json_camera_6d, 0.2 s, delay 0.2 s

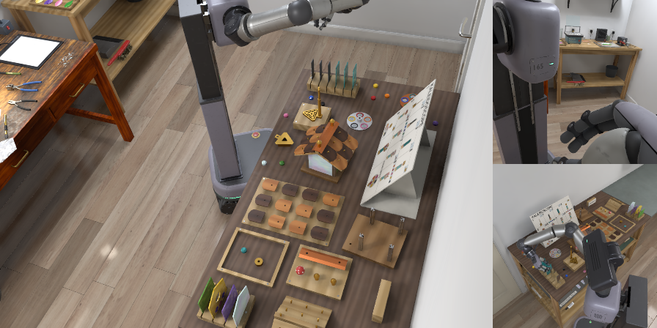R 292 -555 2023, -47 79 39, -53 -60 59, 15, tips 13 26 105, 20 53 105, 5 53 106, -9 34 55. Base. Camera 1527, -13 -63 -77
{"arm": {"position": [0.292, -0.555, 2.023], "rotation": [-0.707, -0.068, -0.704, -0.532, -0.604, 0.593], "gripper": 0.015, "thumb": [0.013, 0.026, 0.105], "index": [0.020, 0.053, 0.105], "middle": [0.005, 0.053, 0.106], "ring": [-0.009, 0.034, 0.055]}, "base": [0.000, 0.000, 0.000]}

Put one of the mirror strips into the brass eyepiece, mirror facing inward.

{"arm": {"position": [0.278, -0.470, 2.084], "rotation": [-0.382, -0.082, -0.920, -0.877, -0.282, 0.389], "gripper": 0.014, "thumb": [0.013, 0.026, 0.105], "index": [0.020, 0.052, 0.106], "middle": [0.005, 0.053, 0.106], "ring": [-0.009, 0.034, 0.055]}, "base": [0.000, 0.000, 0.000]}
